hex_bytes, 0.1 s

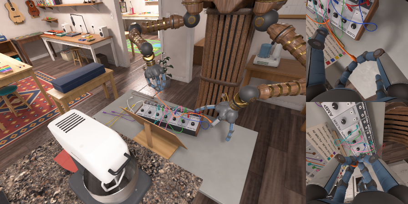R -8 585 946, 22 97 -11, 97 -23 -11, 4, tips 0 -11 178, 12 0 178, 0 13 178, -12 0 178. L 296 700 687, -42 88 22, 66 13 74, 3, tips 0 12 163, 118 0 176, 0 -11 163, -118 0 176. Base. Camera 879, -5 59 80, 100 9 0

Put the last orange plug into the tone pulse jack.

8B576789C85C82E6BBFFF8008008008008008008008008008008008008EA8197BB823896794FFF800800800800800800800800800800800800800800800
